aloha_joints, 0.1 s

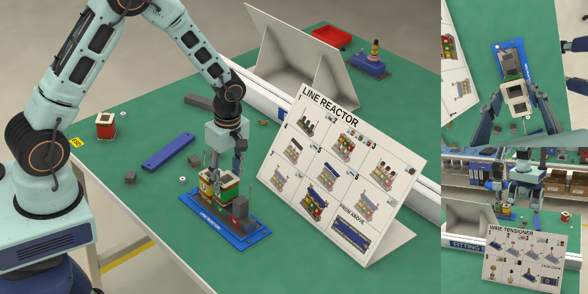R joints -6 32 -6 115 6 34 73, 468 4 118, -1 0 -100, -98 -22 1, 55. Torso joints 410. Base. Camera -105 -1092 1165, 36 71 -61, 89 -45 0
[-0.098, 0.562, -0.107, 2.004, 0.104, 0.586, 1.270, 0.40, 0.410, 0.000, 0.000, 0.000]

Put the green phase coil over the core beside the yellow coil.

[-0.095, 0.584, -0.103, 2.008, 0.109, 0.560, 1.265, 0.30, 0.410, 0.000, 0.000, 0.000]
